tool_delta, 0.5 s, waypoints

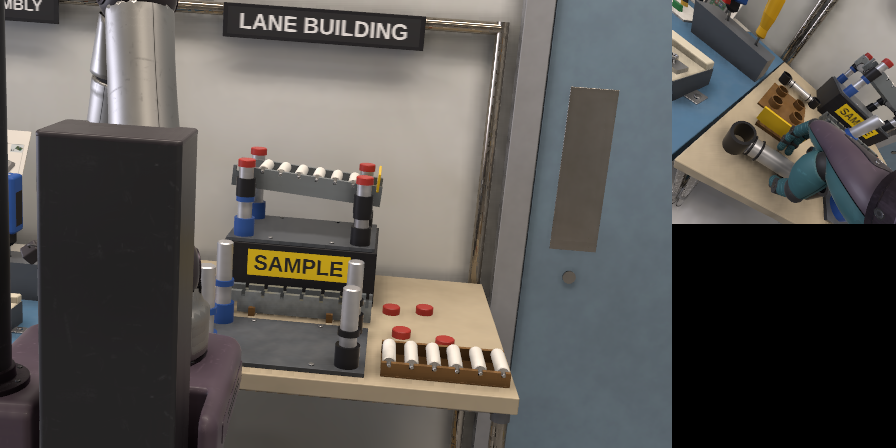R -326 520 1308, 1 99 14, 7 -14 99, 39, tips 15 20 124, 24 73 126, 6 74 125, -10 40 66, -21 39 59. Camera 1408, 2 23 97, 100 -7 0

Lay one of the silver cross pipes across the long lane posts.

R500499505500500500491t500505500i500494500m500495500r500500500l500500500
